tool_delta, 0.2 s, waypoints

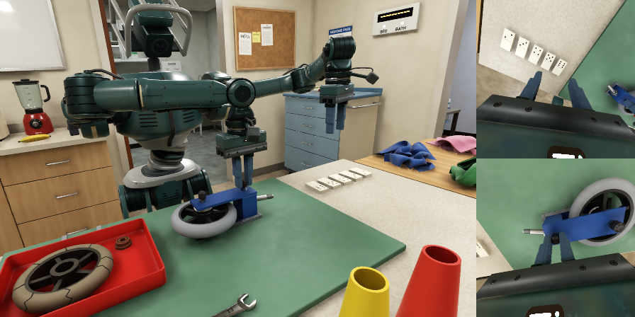R 1 251 586, 0 100 0, -87 0 -49, 16. L 270 164 742, 1 100 -1, -70 0 -71, 53. Base. Camera 360, -1 31 95, 100 5 0

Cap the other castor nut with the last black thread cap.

R500500513500499500484 L501500501500500500500 B500500500
